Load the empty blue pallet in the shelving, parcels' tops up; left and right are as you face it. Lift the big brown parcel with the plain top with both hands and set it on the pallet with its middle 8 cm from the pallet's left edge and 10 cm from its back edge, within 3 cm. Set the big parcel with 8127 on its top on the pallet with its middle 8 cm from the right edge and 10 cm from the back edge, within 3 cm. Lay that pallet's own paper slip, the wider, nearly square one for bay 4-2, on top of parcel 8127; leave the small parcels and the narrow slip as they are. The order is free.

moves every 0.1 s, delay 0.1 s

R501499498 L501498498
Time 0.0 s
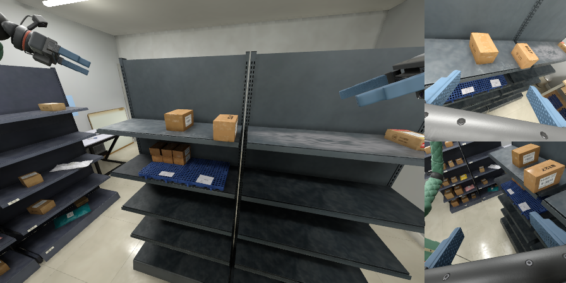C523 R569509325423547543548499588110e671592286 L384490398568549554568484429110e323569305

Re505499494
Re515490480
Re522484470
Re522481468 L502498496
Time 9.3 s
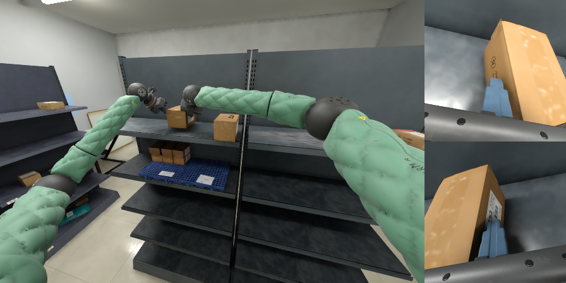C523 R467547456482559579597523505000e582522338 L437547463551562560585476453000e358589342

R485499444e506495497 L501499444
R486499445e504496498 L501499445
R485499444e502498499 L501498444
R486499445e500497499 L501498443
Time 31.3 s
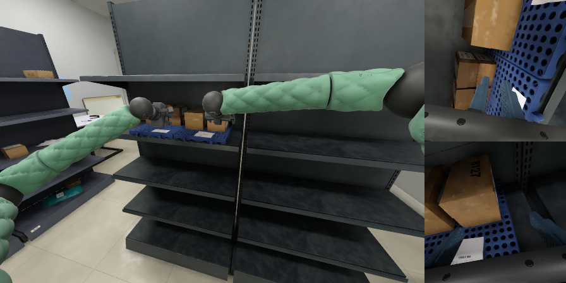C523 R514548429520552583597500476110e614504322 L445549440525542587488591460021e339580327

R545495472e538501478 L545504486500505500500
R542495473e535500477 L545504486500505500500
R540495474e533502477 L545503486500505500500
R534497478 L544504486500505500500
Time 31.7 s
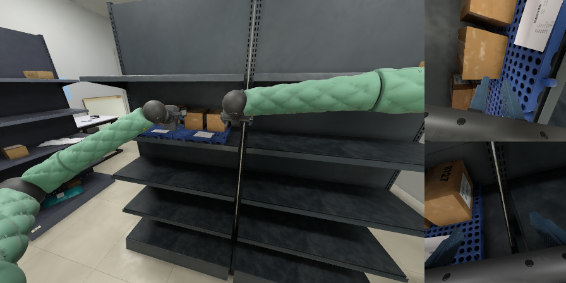C523 R530547420520553583597500476110e631503311 L460551435530542586486591460021e347584335

R528497483 L540503488500505500500
R521497487 L535503490500504500500
R516497490 L528502491500503500500
R509497493 L523501492500502500500
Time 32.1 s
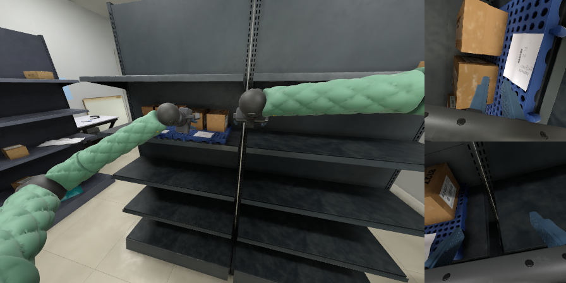C523 R544546412520553582597500476110e642504303 L479553430536542583483591461021e355587344

L518500493500502500500
L511499496
hold
hold
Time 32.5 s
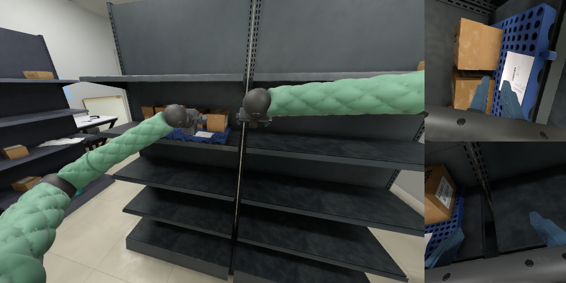C523 R546546410520553582597500476110e644505301 L486554428538543582482590462021e360588347

hold
L501498498
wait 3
L504503508
L508507517
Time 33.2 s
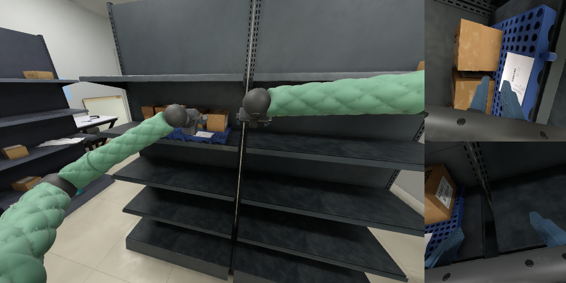C523 R546546410520553582597500476110e644505301 L487554428538543582482590461021e360588347

R501499499 L511510521
L509509519
L507509513
L504509506
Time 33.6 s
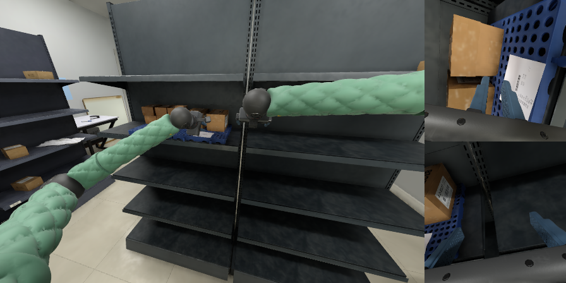C523 R546546410520553582597500476110e644505301 L490559436538543582482590461021e365591350

R500498498 L502509502
L501507500
L500504496
L499502491
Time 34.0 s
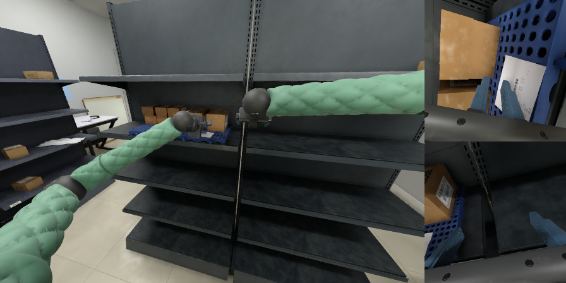C523 R546546410520553582597500476110e644505301 L491562439538542582482591462020e365593350

L498502487
L497502485
L497502485
R501498498 L498501487
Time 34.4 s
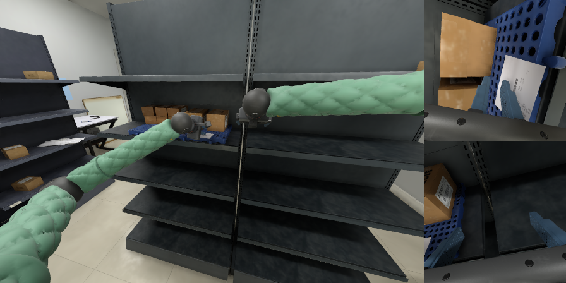C523 R546546410520553582597500476110e644505302 L490563435538542583482591462019e363593348

L500497491
L500492495
L499488493500501500500
L497487487501500499500e496495498
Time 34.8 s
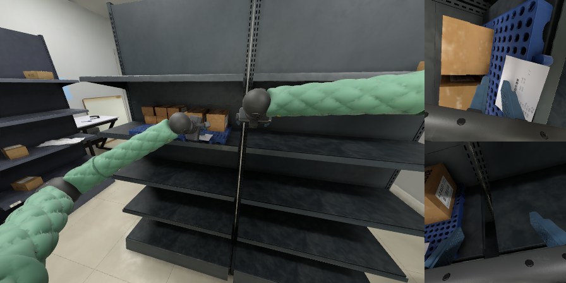C523 R546546410520553582597500476110e644505301 L489562432538542582482591462021e362592347

L494493478503500499500
L492498472504500498500
L491501469504500498500
R500499499 L492502470505500498500
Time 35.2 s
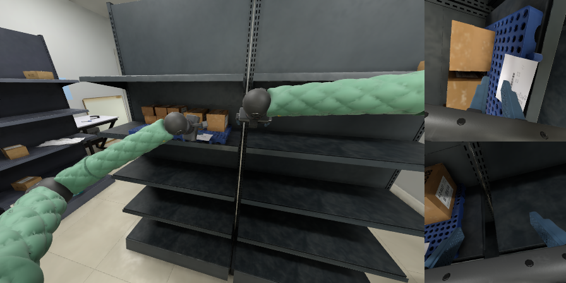C523 R546546410520553582597500476110e644505301 L486559424539539584484592465021e357591344

L494507474506500498500
R501499499 L495511480506500497500
L497514489507500497500
L499514495506500497500
